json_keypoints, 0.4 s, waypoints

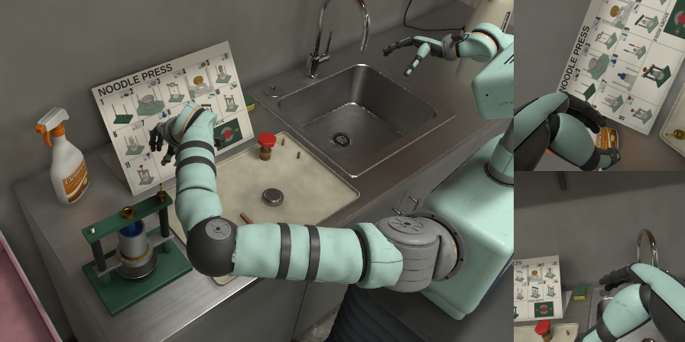R 397 -273 344, 34 73 -60, 92 -40 3, 81, tips 13 -10 103, 18 89 104, 3 90 105. L 603 317 220, 17 25 -95, -96 28 -9, 31, tips 13 -18 104, 17 -62 105, 3 -62 105. Base. Camera -88 760 996, 47 -53 -71, -69 -72 8
{"right": {"points": [356.2, -360.2, 415.7, 350.5, -252.9, 342.4, 442.6, -293.2, 345.2], "thumb": [12.6, -10.3, 103.3], "index": [17.8, 89.0, 104.3], "middle": [3.4, 89.6, 105.3]}, "left": {"points": [582.4, 286.8, 334.2, 578.1, 324.3, 217.5, 627.0, 310.2, 222.3], "thumb": [12.6, -18.3, 104.3], "index": [17.4, -61.8, 105.1], "middle": [3.5, -62.3, 104.9]}, "base": [0.0, 0.0, 0.000]}

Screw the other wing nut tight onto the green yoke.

{"right": {"points": [356.1, -360.6, 415.5, 350.4, -253.2, 342.4, 442.5, -293.5, 345.1]}, "left": {"points": [612.3, 260.0, 204.2, 606.2, 306.2, 90.4, 655.3, 285.2, 91.8], "thumb": [12.7, -16.9, 104.3], "index": [17.4, -62.4, 105.1], "middle": [3.4, -62.8, 105.0]}, "base": [-0.1, 0.0, 0.000]}
